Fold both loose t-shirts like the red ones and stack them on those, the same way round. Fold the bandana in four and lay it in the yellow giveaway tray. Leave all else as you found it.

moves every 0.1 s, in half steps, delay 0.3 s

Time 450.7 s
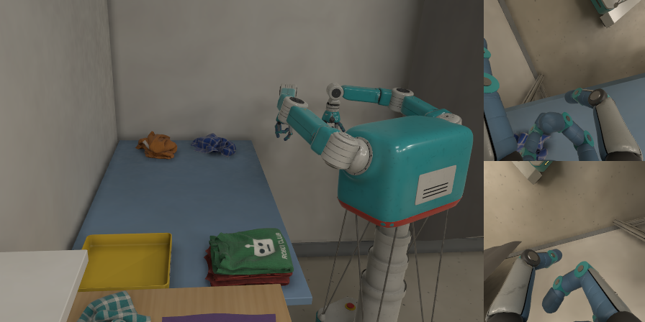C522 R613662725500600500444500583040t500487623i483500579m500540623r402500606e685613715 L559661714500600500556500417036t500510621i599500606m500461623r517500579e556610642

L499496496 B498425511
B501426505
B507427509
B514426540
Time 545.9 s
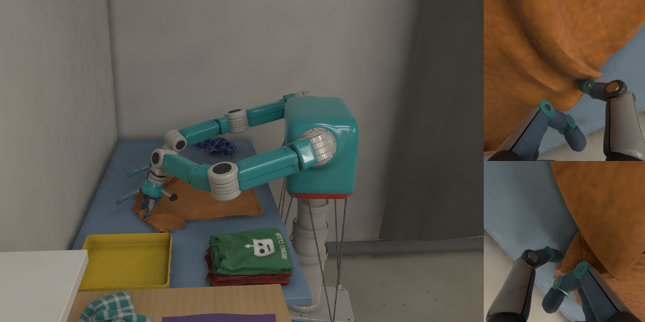C522 R417694642450585484548511413017t500484623i483500579m500514622r402500606e503637690 L423693590464593495533507406049t500531623i483500579m500469623r402500606e496640545

Rt500499498m500510501
Rt500500499
Rt500496501
Rt500496502
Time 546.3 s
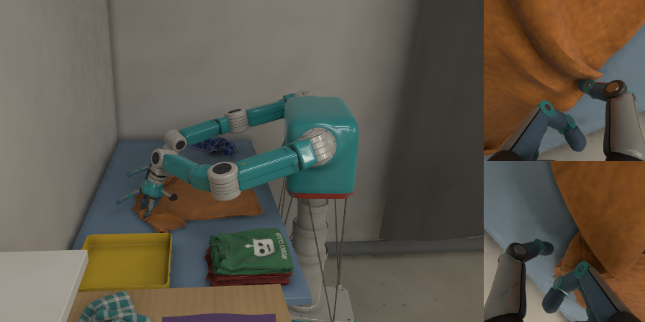C522 R417694642450585484548511413039t500472622i483500579m500524623r402500606e503637690 L423693590464593495533507406049t500531623i483500579m500469623r402500606e496640545

hold
R503494501
R507480502 L503490501
R511464502 L504480500
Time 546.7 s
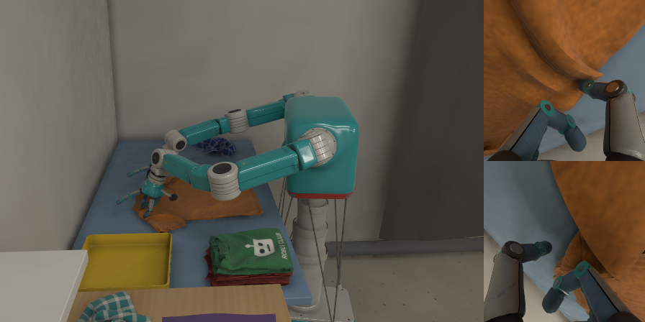C522 R417694642450585484548511413047t500469623i483500579m500529623r402500606e503637690 L423693590464593495533507406049t500531623i483500579m500469623r402500606e496640545

R516452507499500498500 L504474500
R521450509 L506472500502500499500
R526450511500500496500 L507470502501500497500
R534452517500502494500 L507468502
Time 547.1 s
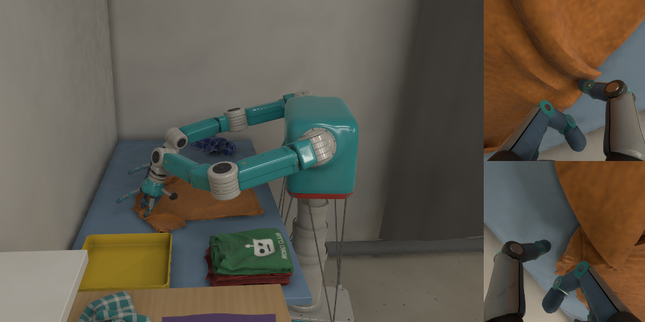C522 R419689642450585484548511413047t500469623i483500579m500530623r402500606e501635697 L424690590464593495533507406049t500531623i483500579m500469623r402500606e496638544

R542450526499504492500 L509466501
R551452536500506489500e494478567 L513468501499500498500
R557450542499508487500e494472567 L514466503
R564452548501512485500e500480566 L516466502501502497500
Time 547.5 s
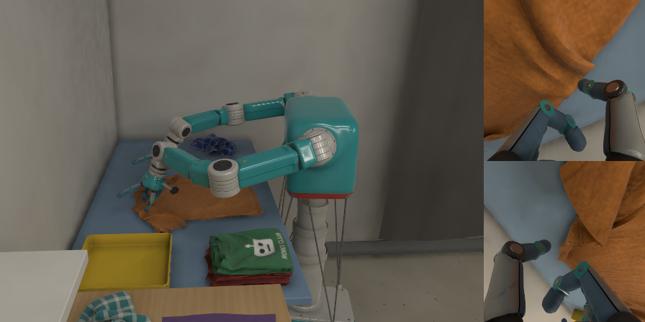C522 R425679645453587484547509412047t500469623i483500579m500530623r402500606e499632708 L425685590466594495533507406049t500531623i483500579m500469623r402500606e496635543

R570458554501514485500e505488569 L520466503500502496500
R575464555501514485500e506486566 L523466504
R579472549500512483500 L526466507499502498500
R579482542502510484500 L526468507500504496500
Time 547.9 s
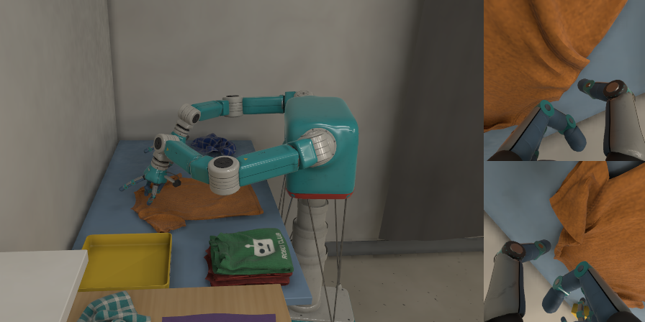C522 R436670653460590487542505409047t500469623i483500579m500530623r402500606e498628720 L428679591467594496532507406049t500531623i483500579m500469623r402500606e496633542

R581490537502510484500 L528466506500504496500
R581498533503510486500 L531470507499504496500
R578500530503508486500 L533472507499504496500
R577500528503506486500 L533474507499504496500
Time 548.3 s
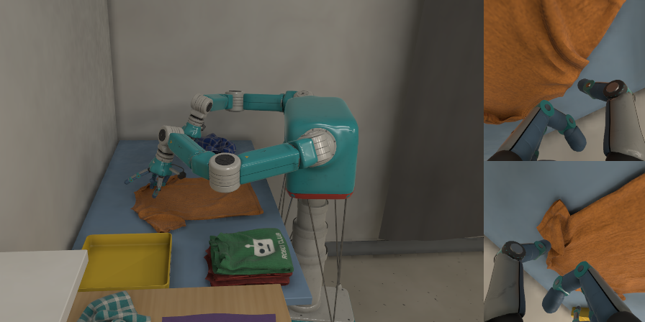C522 R452664664469594491534502406047t500469623i483500579m500530623r402500606e500626733 L433672592469595496531506405049t500531623i483500579m500469623r402500606e497630540

R577500526502506489500 L533474508499504496500e503482492
R575502522502506489500 L535476508500504496500
R572504519504506488500 L533480508500506496500
R567506517505504490500e508494521 L531484507
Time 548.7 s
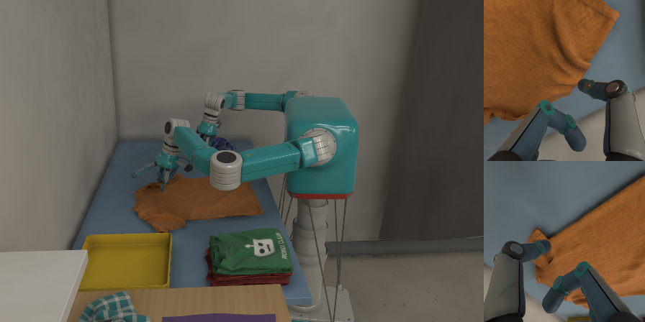C522 R472665672479598494527500404047t500469623i483500579m500530623r402500606e504627743 L440666594472596496527504404049t500531623i483500579m500469623r402500606e498626538

R562508515503504490500e508480521 L528484506499504498500
R557506514501504491500e508486521 L528484506499504498500
R551506510502502493500 L526486507499504498500
R542506507502502495500 L521490505499504496500
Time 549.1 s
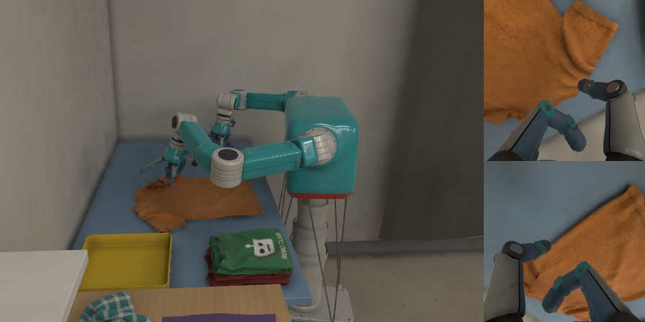C522 R487666676486599497524501403047t500469623i483500579m500530623r402500606e506626748 L447663595474597497524503403049t500531623i483500579m500469623r402500606e498624537

R523502504 L511492502
R509500501501500497500 L506496500500500500500
L503498501
hold
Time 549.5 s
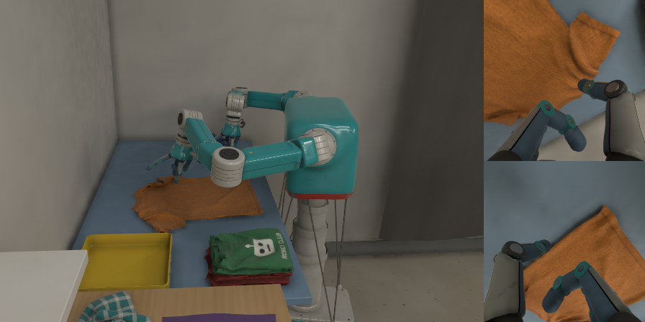C522 R496668678490600498522501402047t500469623i483500579m500530623r402500606e507626750 L452661596476597497522502402049t500531623i483500579m500469623r402500606e499624536

hold
hold
Lt500492500m500508500
hold
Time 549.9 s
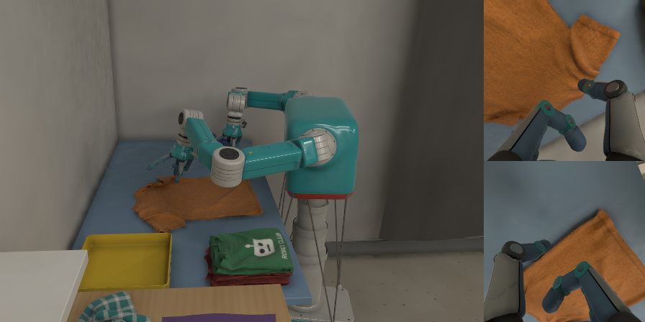C522 R497668678491600499522501402047t500469623i483500579m500530623r402500606e507626750 L452661597476597497522502402049t500531623i483500579m500469623r402500606e499624536

hold
hold
hold
hold
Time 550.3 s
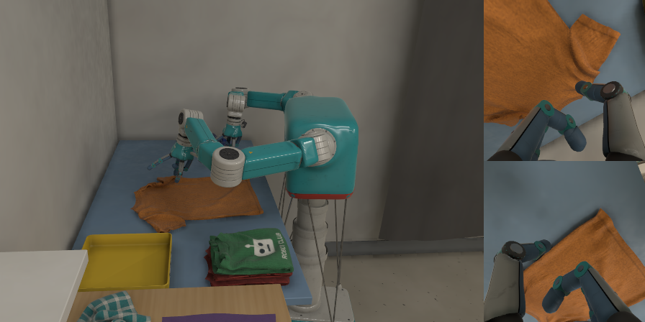C522 R497668678491600499522501402047t500469623i483500579m500530623r402500606e507626750 L452661597476597497522502402037t500525623i483500579m500474623r402500606e499624536

hold
hold
hold
Rt500505500m500497500
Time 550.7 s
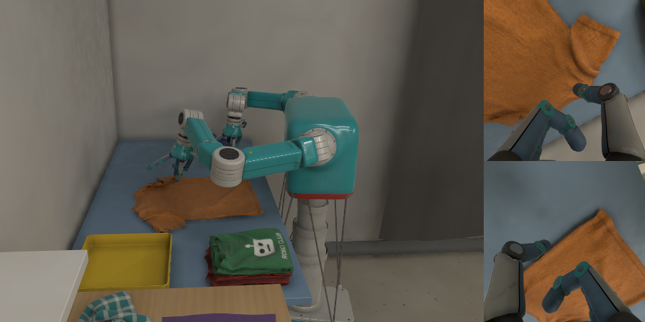C522 R497668678491600499522501402047t500469623i483500579m500530623r402500606e507626750 L452661597476597497522502402034t500523623i483500579m500476623r402500606e499624536

hold
hold
hold
hold
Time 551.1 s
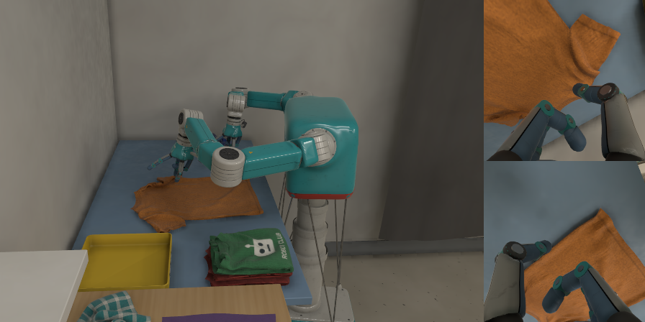C522 R497668678491600499522501402044t500471623i483500579m500528623r402500606e507626750 L452661597476597497522502402034t500523623i483500579m500476623r402500606e499624536

hold
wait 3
R506500500 L494498517501500504500
R514504497 L486500536502502506500
R518508495499502498500 L481502550501502508500
